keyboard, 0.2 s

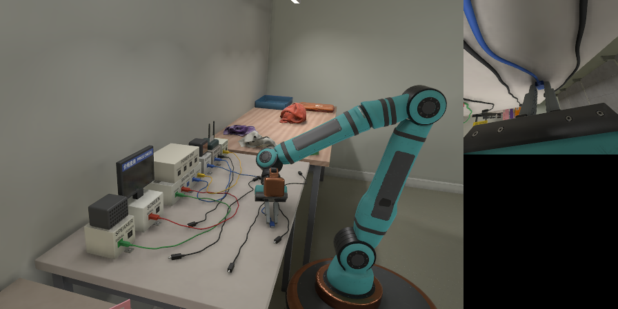R 160 584 1077, 1 71 -71, 100 0 2, 16. Camera 602, 1 31 95, 100 -4 0

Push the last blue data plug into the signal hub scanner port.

> r2 x16
